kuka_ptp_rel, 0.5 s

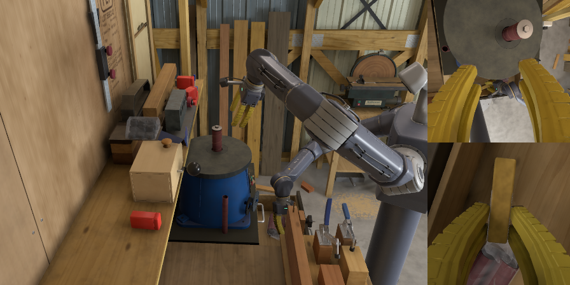R joints 56 12 -93 88 -123 77 -82, 420 105 734, -29 32 -90, 73 68 1, 22. L joints -30 135 52 99 -88 86 52, 590 304 1379, 40 -10 -91, 50 -81 31, 53. Camera 60 1378 1972, 44 -75 -50, -87 -50 -1

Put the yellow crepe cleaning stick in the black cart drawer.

R: PTP_REL {A1 -3.68, A2 -2.55, A3 -1.60, A4 -8.00, A5 0.28, A6 -3.75, A7 -3.64}
R: GRIP(3.7)
L: GRIP(51.9)
